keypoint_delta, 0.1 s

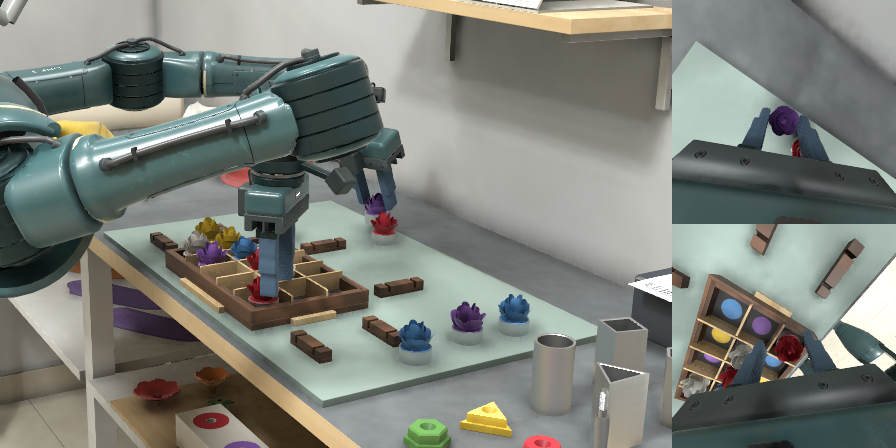R -61 452 1276, 0 100 0, -25 0 -97, 52. L 72 453 1654, 25 91 33, 80 0 -60, 39. Base. Camera 514, 1 29 96, 100 -2 0

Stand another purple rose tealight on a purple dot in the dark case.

R549491495500499501500499501 L490462487500501494512501495 B500500500
